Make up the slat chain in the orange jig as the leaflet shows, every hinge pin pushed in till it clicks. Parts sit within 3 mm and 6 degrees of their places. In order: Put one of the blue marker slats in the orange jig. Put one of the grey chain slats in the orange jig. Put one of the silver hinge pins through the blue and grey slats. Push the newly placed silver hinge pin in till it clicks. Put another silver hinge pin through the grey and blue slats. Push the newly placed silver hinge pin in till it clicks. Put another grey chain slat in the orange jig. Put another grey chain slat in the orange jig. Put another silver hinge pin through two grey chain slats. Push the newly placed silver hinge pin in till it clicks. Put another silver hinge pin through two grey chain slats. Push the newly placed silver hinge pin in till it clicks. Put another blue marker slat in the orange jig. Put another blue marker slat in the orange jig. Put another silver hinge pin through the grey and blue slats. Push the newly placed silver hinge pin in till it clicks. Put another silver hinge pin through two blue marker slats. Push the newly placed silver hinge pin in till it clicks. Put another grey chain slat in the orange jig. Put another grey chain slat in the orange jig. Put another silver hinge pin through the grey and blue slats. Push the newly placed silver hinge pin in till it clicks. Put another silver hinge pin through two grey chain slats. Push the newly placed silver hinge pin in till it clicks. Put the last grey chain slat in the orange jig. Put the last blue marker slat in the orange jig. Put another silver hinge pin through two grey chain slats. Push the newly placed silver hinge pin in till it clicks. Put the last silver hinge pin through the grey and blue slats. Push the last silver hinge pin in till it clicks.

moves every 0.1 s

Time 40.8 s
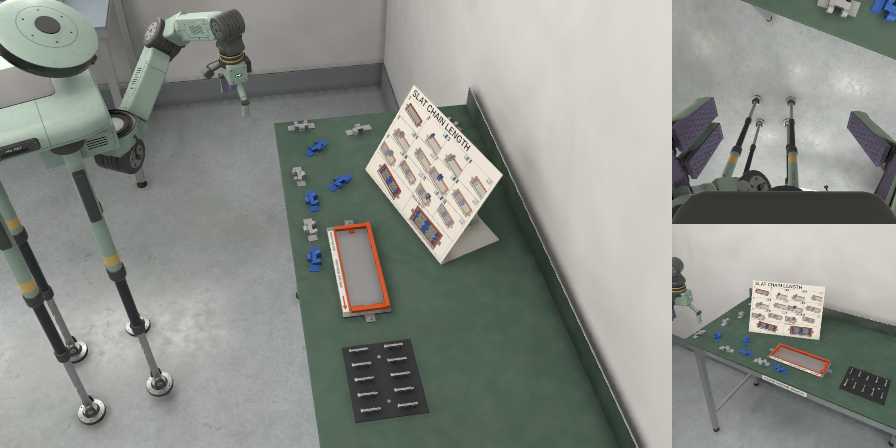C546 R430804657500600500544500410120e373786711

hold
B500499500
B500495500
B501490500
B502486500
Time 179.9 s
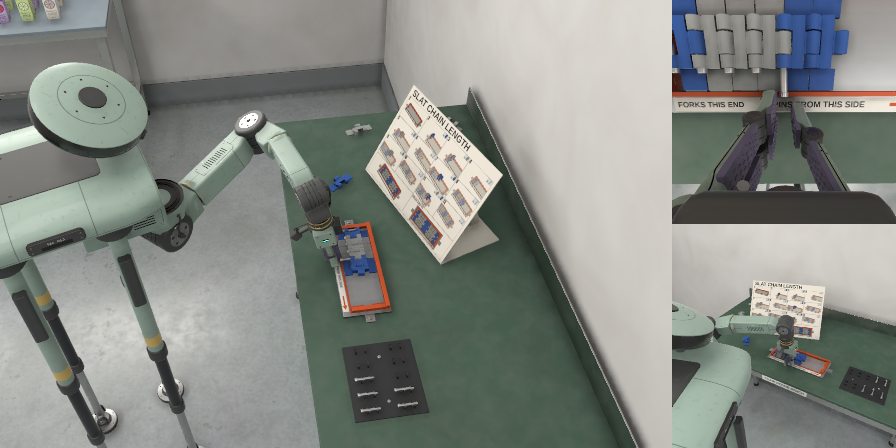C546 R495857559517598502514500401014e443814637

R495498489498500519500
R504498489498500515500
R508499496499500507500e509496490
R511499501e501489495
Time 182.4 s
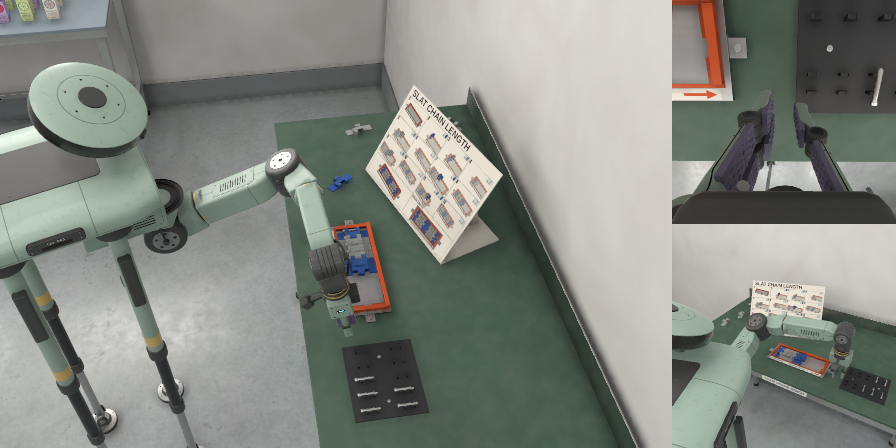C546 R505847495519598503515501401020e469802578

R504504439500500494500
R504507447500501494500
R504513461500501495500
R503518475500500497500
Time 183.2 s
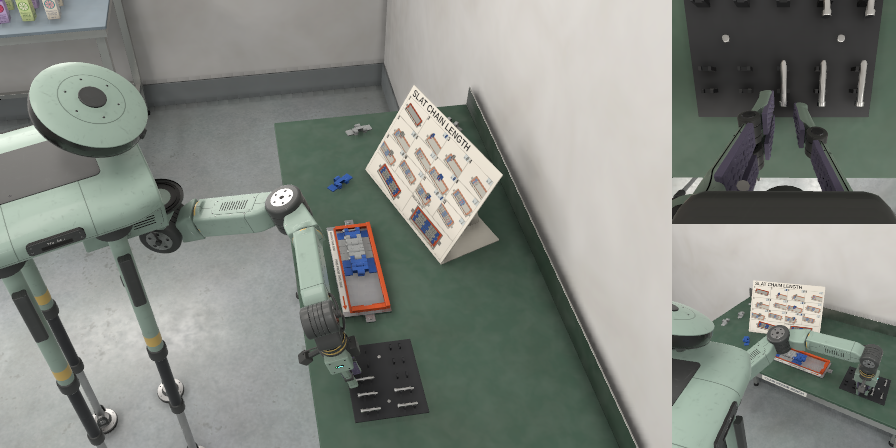C546 R507856469527596504514500401020e470806554

hold
hold
R501503500
R501506500500500500497
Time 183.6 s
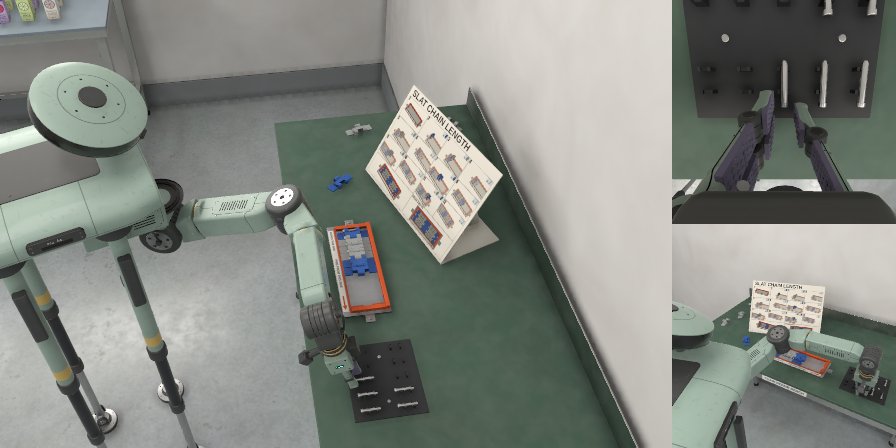C546 R507857469527596504514500401020e470806554

R501505500
R500502500
hold
R500500500500500500483
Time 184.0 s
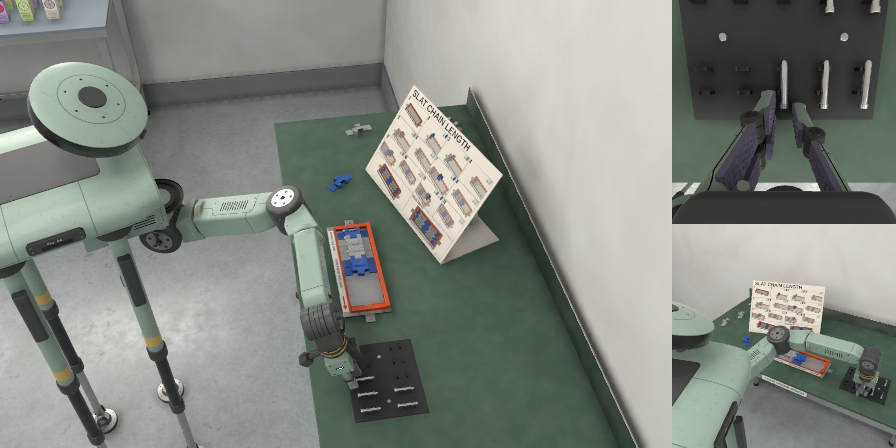C546 R507858469527596504514500401016e470807554

hold
R500500500
hold
hold
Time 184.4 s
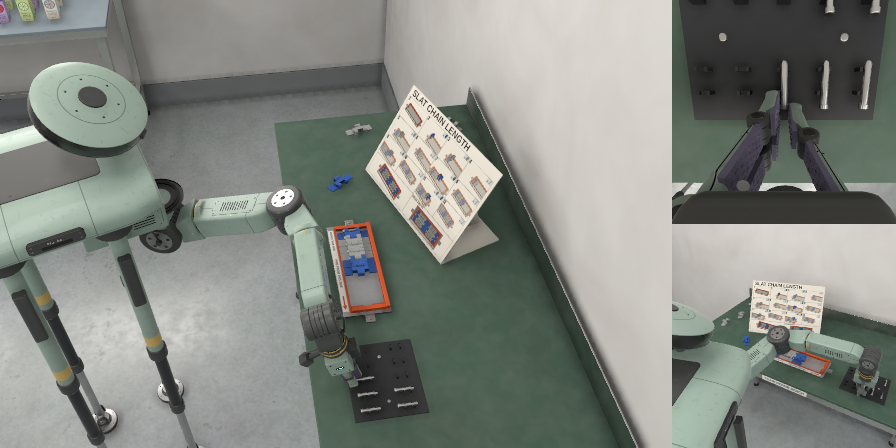C546 R507858469527596504514500401008e470807554

hold
hold
hold
R500486500
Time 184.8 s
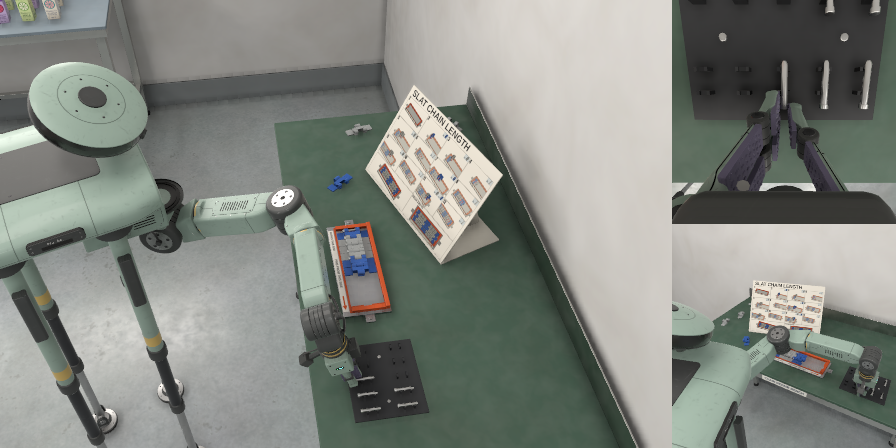C546 R507858469527596504514500401008e470807554

R500473501
R498478507
R497492516
R496500531
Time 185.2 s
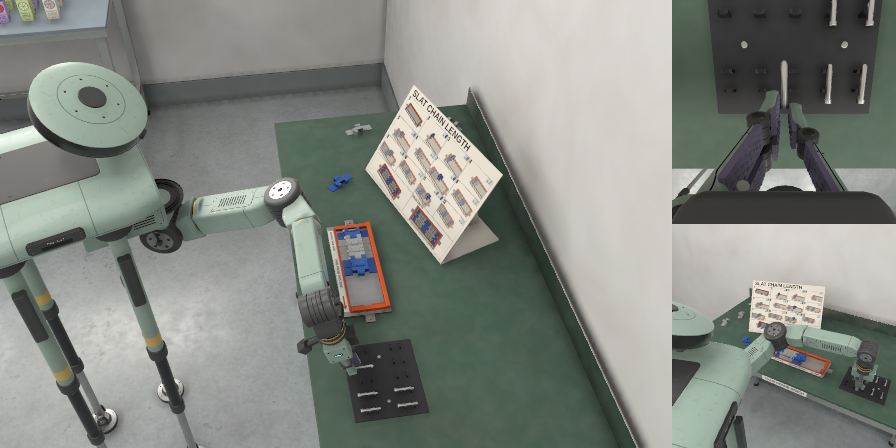C546 R506850474527596504514500401008e469803557

R493500546
R491500556
R490500562
R490500564
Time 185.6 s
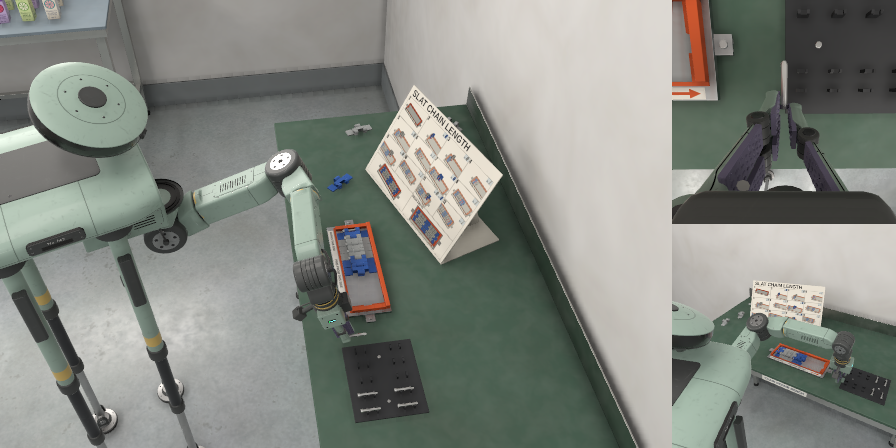C546 R502850498528596503514499401008e469801581

R490500564
R490500564501499501500
R489500564e478506559
R489500563
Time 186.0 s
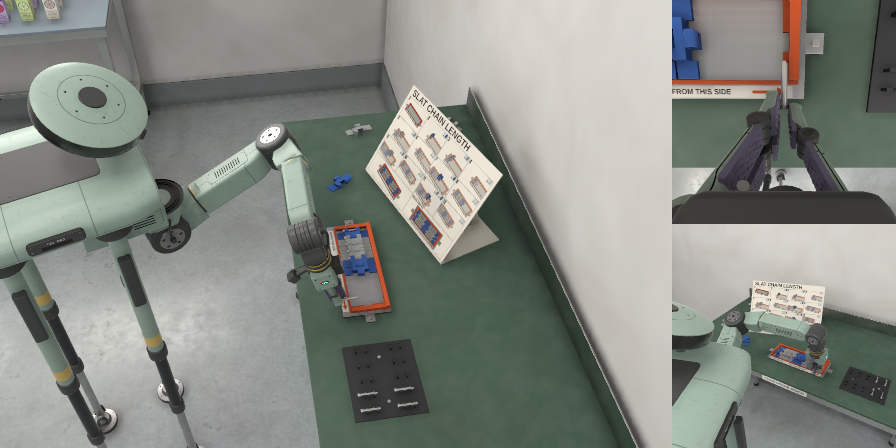C546 R498850525528596504515500401008e461801607

R490501564
R491501558500499500500
R492503552
R494505538
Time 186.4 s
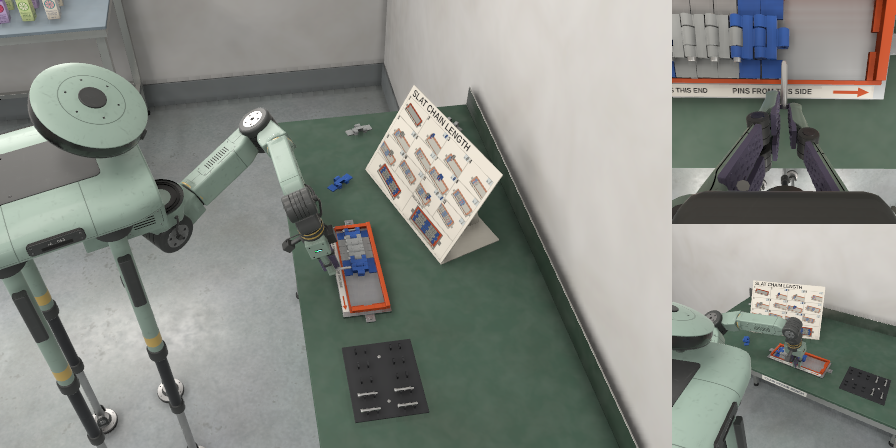C546 R494851549528596504516499401008e448805628

R497506524
R499510511
R500514503
R500513500
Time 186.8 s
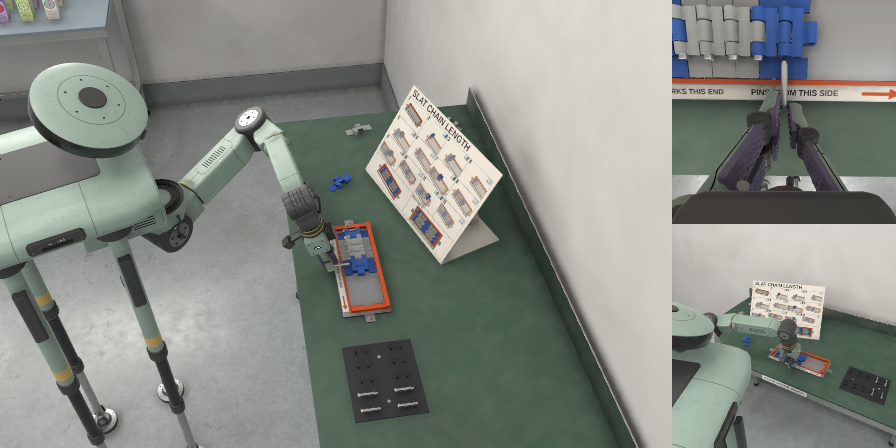C546 R494856553528596504516500401008e444808634

R500509500
R500505500
hold
R500500500
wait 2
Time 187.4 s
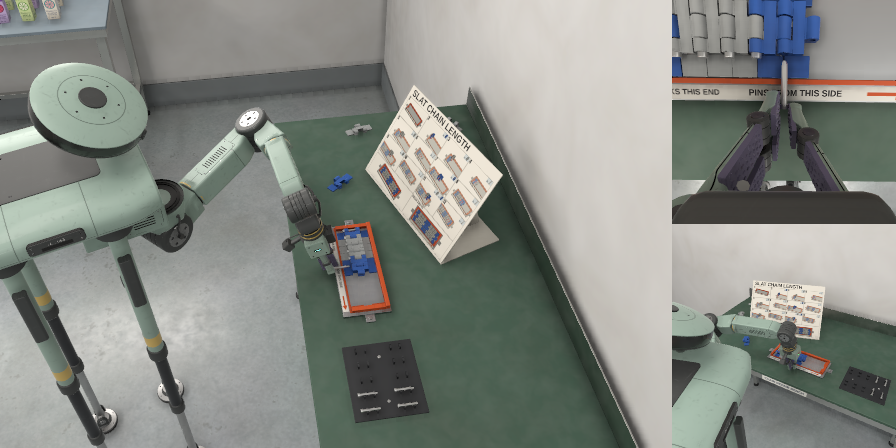C546 R494857553528596504516500401008e444809634

R502500500
R504499500
R505499500
R505500501
